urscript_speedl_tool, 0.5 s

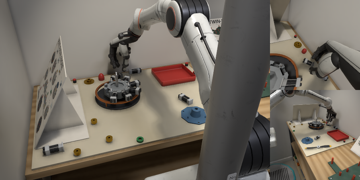R -87 539 1132, -4 100 -3, -68 0 73, 39, tips 21 36 177, 34 96 179, 9 97 178, -14 57 94, -30 55 85. Base. Camera 628, -1 52 86, 100 2 0

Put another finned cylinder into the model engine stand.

speedl(in_tool([0.031, 0.036, 0.056, 0.02, 0.00, -0.21]), a=5)
rq_move(182)
set_thumb([0.000, 0.000, 0.000])
set_index([0.000, 0.000, 0.000])
set_middle([0.000, 0.000, 0.000])
set_ring([0.000, 0.000, 0.000])
set_little([0.000, 0.000, 0.000])
set_base([0.000, 0.000, 0.000])
